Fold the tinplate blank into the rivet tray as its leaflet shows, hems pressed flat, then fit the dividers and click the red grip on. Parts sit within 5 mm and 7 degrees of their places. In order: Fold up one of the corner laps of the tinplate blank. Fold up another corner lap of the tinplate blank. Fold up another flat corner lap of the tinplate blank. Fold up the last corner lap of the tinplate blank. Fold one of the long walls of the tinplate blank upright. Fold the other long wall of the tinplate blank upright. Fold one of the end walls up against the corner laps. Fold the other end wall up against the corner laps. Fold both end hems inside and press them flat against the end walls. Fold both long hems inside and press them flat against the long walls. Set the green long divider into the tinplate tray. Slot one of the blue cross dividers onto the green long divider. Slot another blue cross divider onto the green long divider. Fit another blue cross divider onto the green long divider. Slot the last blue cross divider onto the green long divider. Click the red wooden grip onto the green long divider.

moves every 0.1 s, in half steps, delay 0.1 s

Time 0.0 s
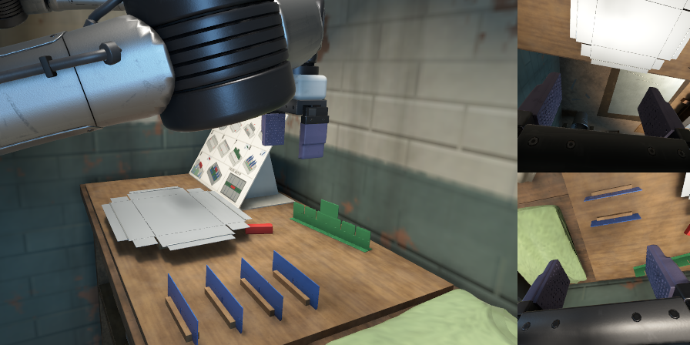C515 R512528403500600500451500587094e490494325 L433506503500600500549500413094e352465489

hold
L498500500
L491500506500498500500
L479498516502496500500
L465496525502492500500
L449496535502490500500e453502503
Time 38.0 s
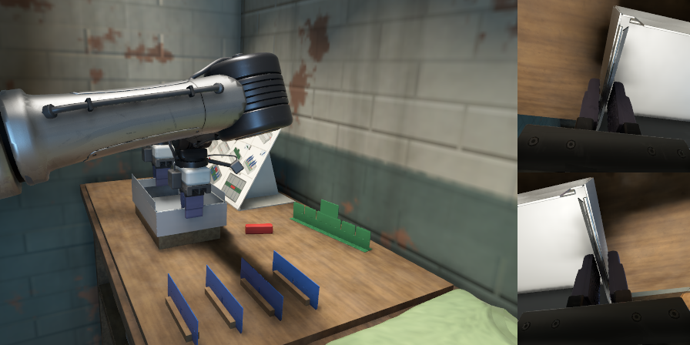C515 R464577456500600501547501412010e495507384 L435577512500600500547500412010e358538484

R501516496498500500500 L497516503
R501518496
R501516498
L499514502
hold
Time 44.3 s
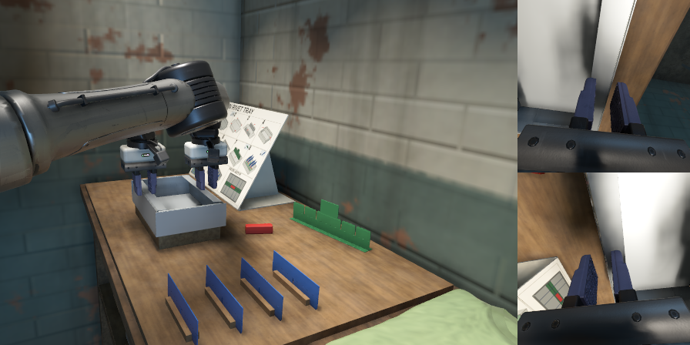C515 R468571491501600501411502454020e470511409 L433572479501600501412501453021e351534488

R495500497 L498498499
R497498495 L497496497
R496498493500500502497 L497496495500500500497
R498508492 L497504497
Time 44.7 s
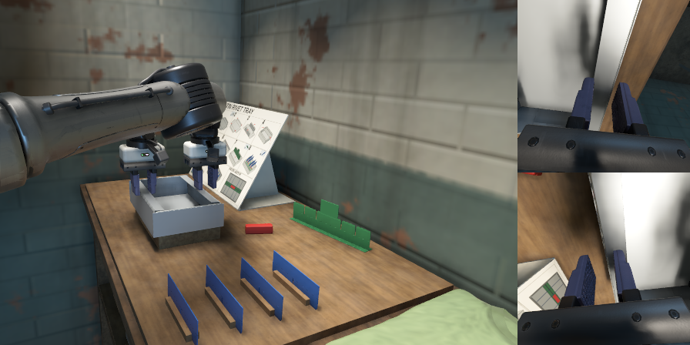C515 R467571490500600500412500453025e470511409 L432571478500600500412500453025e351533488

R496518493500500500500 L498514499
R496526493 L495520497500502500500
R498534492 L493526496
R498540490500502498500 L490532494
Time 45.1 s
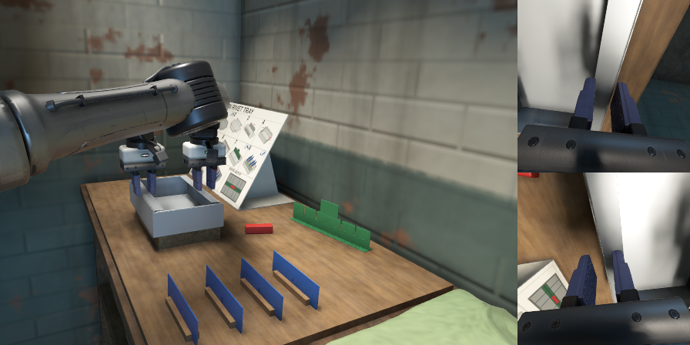C515 R467571490499600500412499453023e471510409 L432572478501600501412501453023e350534488

R498546490 L490536494
R500550492 L490536494
R500554492 L490536492
R502554493 L490530494
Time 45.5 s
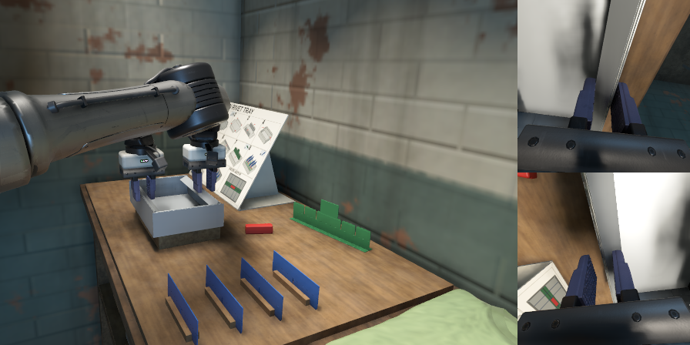C515 R466574489499600500411499454023e471512409 L432577478501600501411501454023e350537487

R505548497501500498476 L492518494499500502477
R505522503 L495514497
R505508505 L500512500
R510506506 L498510499
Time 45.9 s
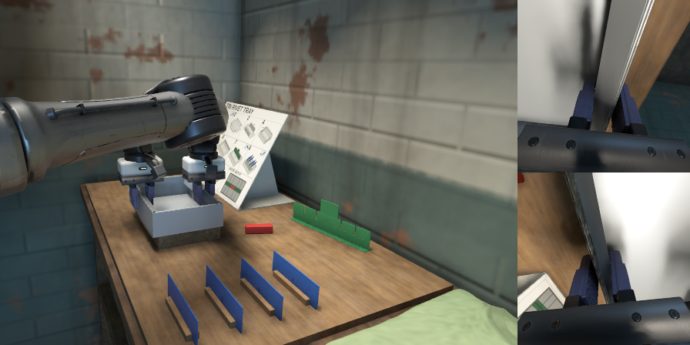C515 R466580489499600500412500453012e471515409 L431580478500600500412500453020e350538487

R512508505 L493510496
R507504504 L493508496
R509502504 L493504496
R507500504 L498498499
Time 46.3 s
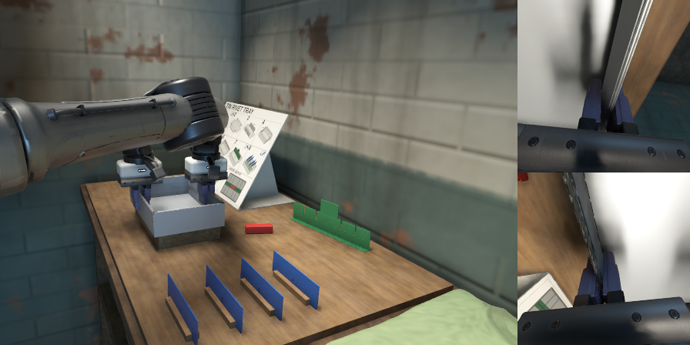C515 R468580490499600500412500453004e470516410 L430581477500600500412500453005e349539487

L500496500
R505498503
hold
hold
R500500500500500500500 L500500500500500500500
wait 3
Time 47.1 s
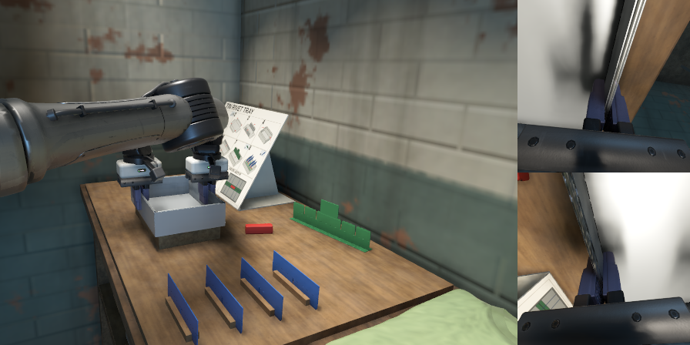C515 R468580490499600500412499453004e470517410 L430581477500600500412500453004e349539487

R500500500500500500511 L500500500500500500511
hold
hold
hold
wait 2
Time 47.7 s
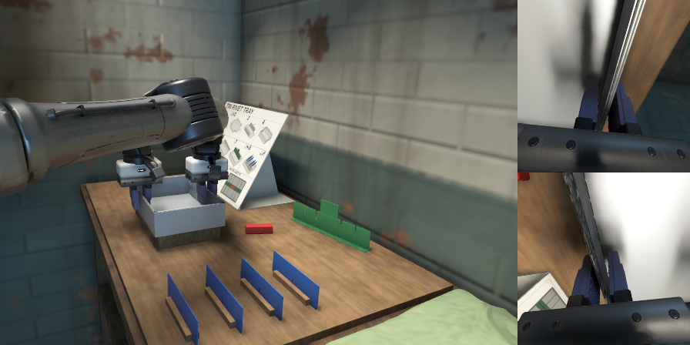C515 R468580490499600500412499453015e470516410 L430580477500600500412500453015e349539487

R500488502500500500540 L500494500500500500540
R502460501500500498540 L500480500500502500540
R515438500501494496540 L500462500500502500540
R542438496500476490540 L500444506500500500540
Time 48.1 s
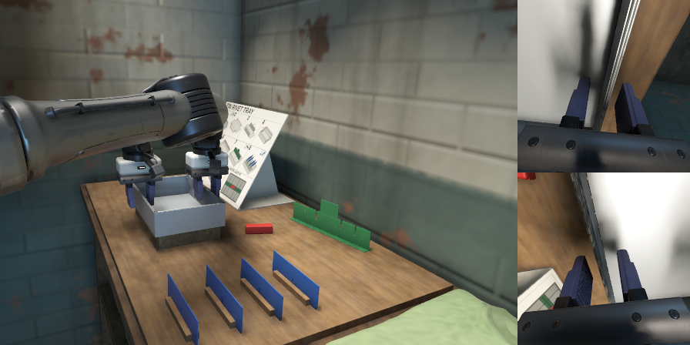C515 R469573490500600500412500452042e470512410 L430577477500600500411500454042e349537488

R572456490496458483534 L500436516498500499540
R593476485494444477500 L497444538493500496540
R603490484496436474500 L494456557488500495534
R610496485496432474500 L493464572486498493500
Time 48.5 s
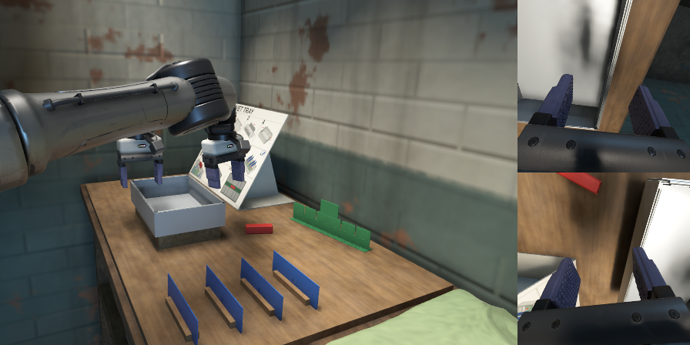C515 R484567488513599499431508428069e472509408 L430566483502600497411500454074e349532489

R610496485495430472500 L494470574486500493500
R608498485495432472500 L494472576488500493500
R608496485495432472500 L494472576488500493500
R606498488493432473500 L494472576488500493500
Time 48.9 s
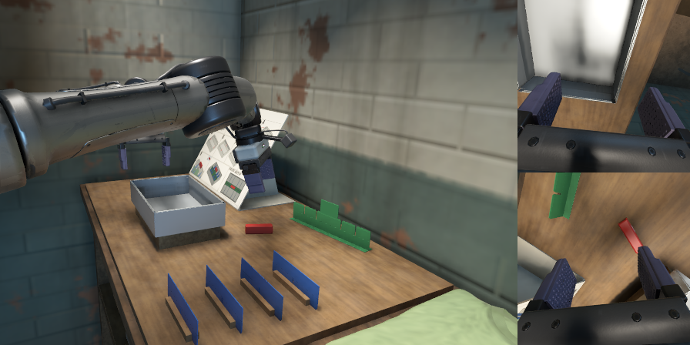C515 R509566484532594508482514403076e480509401 L429559500507599486411500454094e347529490

R606496488493432473500 L494472574486500493500
R604496488496432474500 L494470576488500493500
R606496488496432474500 L494470574488500493500
R604498488495432472500 L495472571488500493500
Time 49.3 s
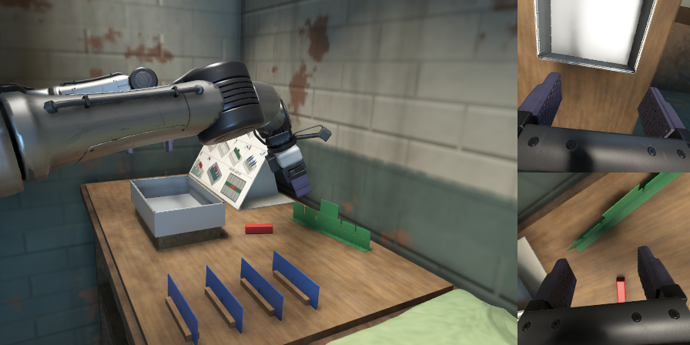C515 R531566481542588522532509406076e487511394 L427553515512596476411500454094e351524489

R592506489496438474500 L496476565488498495500
R564526492498456482500 L498480548493498496500
R534538498498476490500 L498488532495500497500
R512528499499490496500
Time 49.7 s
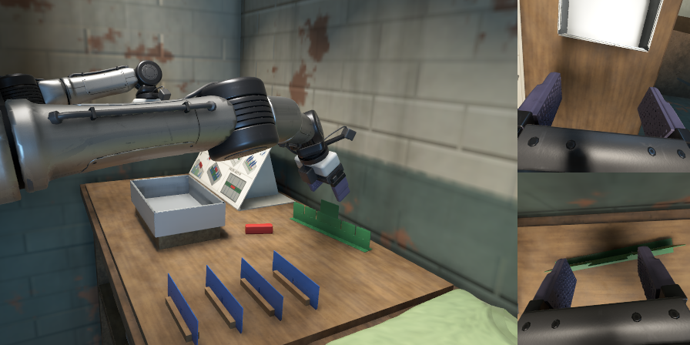C515 R545570479544583534561500421076e491517391 L427549526516594469411500454094e361518485

hold
hold
hold
R500528500
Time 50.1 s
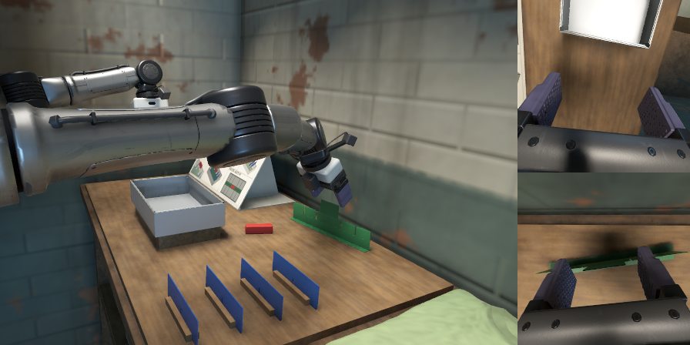C515 R545571479544583535562500422076e491518391 L427549526516594469411500454094e361518484

R499556502500500500460
R498558500500500500460
R498534500500500500460 L500500500
hold
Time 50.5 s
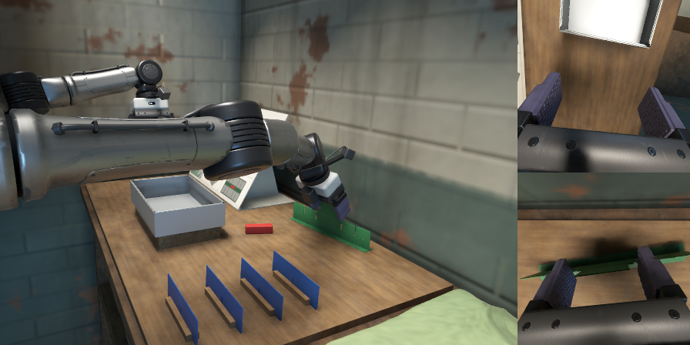C515 R545580479544583535562500422074e490524392 L426549527516594469411500454094e361518484

R500504502500500500460
R500500500500500500460
R500500500500500500460
R500500500500500500490
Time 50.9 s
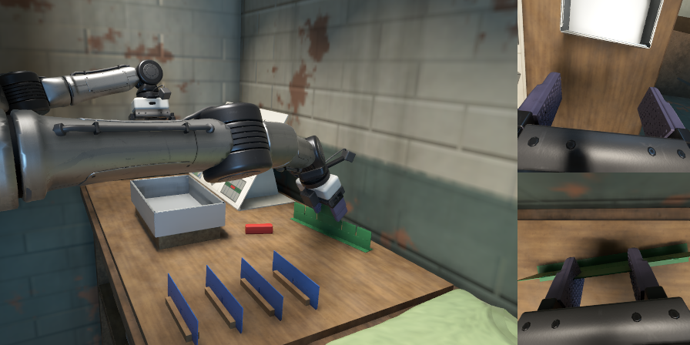C515 R545581480544583535562500422055e489524392 L427549527516594469411500454094e362518484

R500500500500500500490
R498500500500500500490
hold
hold
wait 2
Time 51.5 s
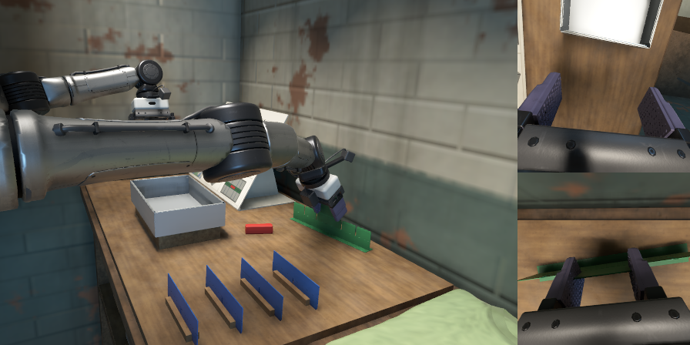C515 R545581480544583535562500422055e489524392 L427549527516594469411500454094e362518484

hold
R500484500
R500462500
R502424500
R500398500
R482392501
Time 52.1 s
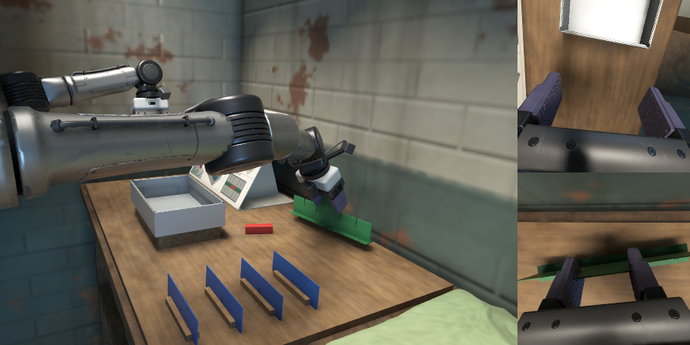C515 R545573480544583535562500422055e491519391 L427549527516594469411500454094e362518484

R453408503500502502500e505424480
R415444505500504500500
R386478504500506500500
R369500504500508500500
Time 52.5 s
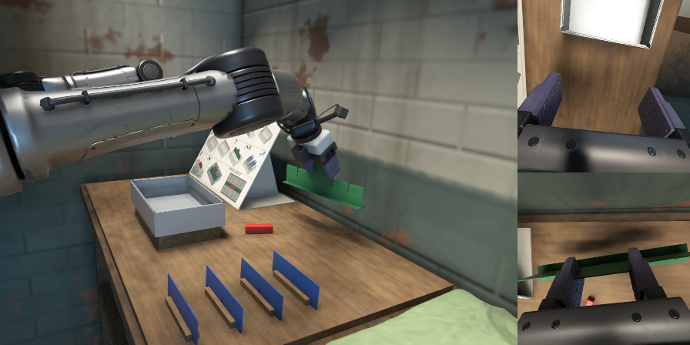C515 R533554480545583534561500421055e492502386 L427548527516594469411500454094e362518484

R367500505500508502500
R366502507498508500500
R368502506498508500500
R366502507500508500500
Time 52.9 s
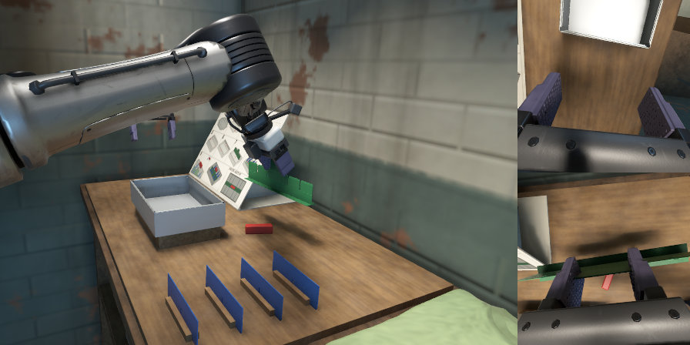C515 R506554481547583531556500417055e488495389 L427549526516594469411500454094e362518484

R368502506500508502500e457472535
R368502506500506502500
R368500506500506500500
R368500506500508500500
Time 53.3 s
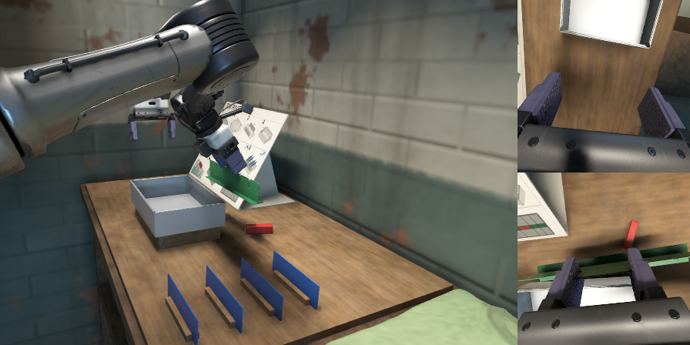C515 R479555483548583529552500414055e478490397 L427549527516594469411500454094e362518484

R371500505498508500500
R392502504498506500500
R419500504500504500500
R455502501e471494516
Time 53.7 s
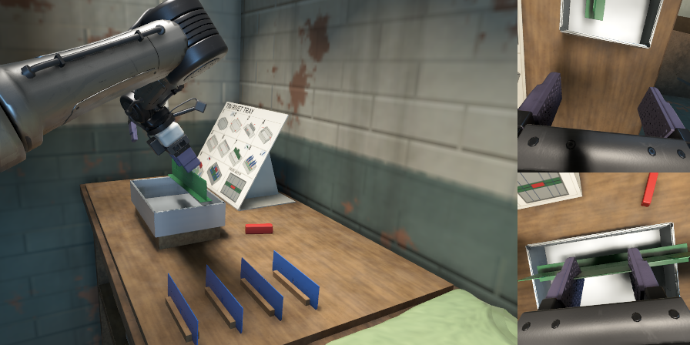C515 R454555484550583526547500412055e467489405 L427549527516594469411500454094e362518484

hold
hold
hold
hold
